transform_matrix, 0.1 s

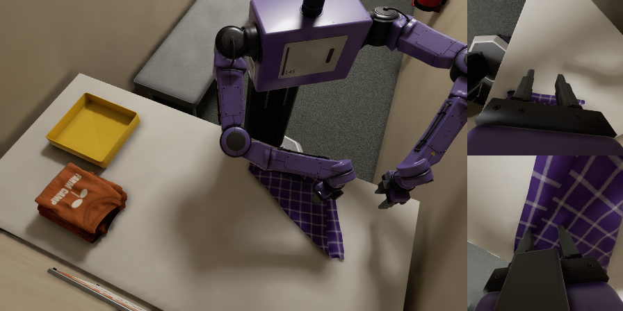R 462 17 18, 0 0 -100, 35 -94 0, 50. L 537 179 103, 0 0 -100, 97 -23 0, 43. Base. Camera 812 -414 1093, -47 12 -87, 21 98 2
right matrix: 0.936 0.351 -0.004 0.462 0.351 -0.936 -0.001 0.017 -0.004 -0.001 -1.000 0.018; gripper: 0.050
left matrix: 0.226 0.974 -0.001 0.537 0.974 -0.226 -0.003 0.179 -0.003 -0.001 -1.000 0.103; gripper: 0.043
base: 0.000 0.000 0.000

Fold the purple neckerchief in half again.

right matrix: 0.939 0.343 -0.006 0.462 0.343 -0.939 -0.003 0.017 -0.006 0.001 -1.000 0.018
